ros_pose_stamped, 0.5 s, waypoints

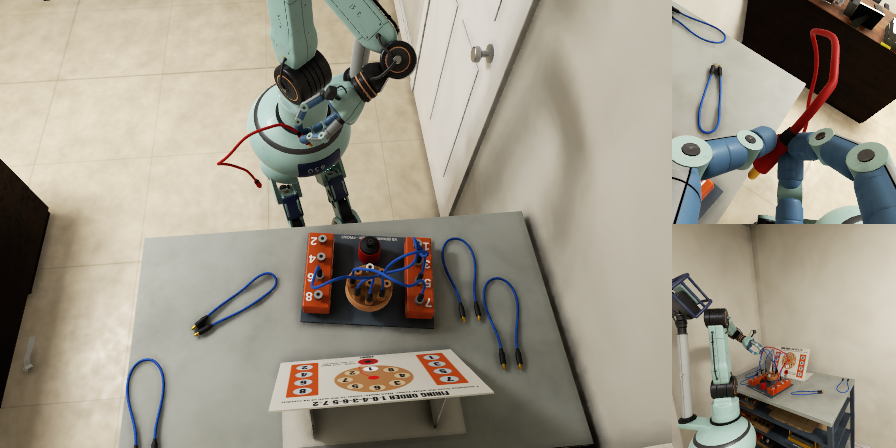R 255 -119 383, -7 -85 -52, -97 17 -15, 6, tips 0 -14 145, 7 8 144, -4 7 142. Base. Camera 907 -359 1213, -44 21 -87, 44 90 0
pose: {position: {x: 0.2547, y: -0.1189, z: 0.3828}, orientation: {x: 0.534, y: -0.690, z: 0.361, w: 0.329}}
gripper: {position: 0.0058}
thumb: {thumb_x: 0.0000, thumb_y: -0.0142, thumb_z: 0.1448}
index: {index_x: 0.0068, index_y: 0.0076, index_z: 0.1438}
middle: {middle_x: -0.0036, middle_y: 0.0075, middle_z: 0.1420}
base: {forward: 0.0000, left: 0.0000, turn_left: 0.000}

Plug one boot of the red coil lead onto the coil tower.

pose: {position: {x: 0.3302, y: -0.0114, z: 0.3796}, orientation: {x: 0.514, y: -0.677, z: 0.444, w: 0.285}}
gripper: {position: 0.0399}
thumb: {thumb_x: 0.0000, thumb_y: 0.0203, thumb_z: 0.1191}
index: {index_x: -0.0279, index_y: -0.0165, index_z: 0.1040}
middle: {middle_x: 0.0272, middle_y: -0.0157, middle_z: 0.1069}
base: {forward: 0.0002, left: 0.0000, turn_left: 0.000}
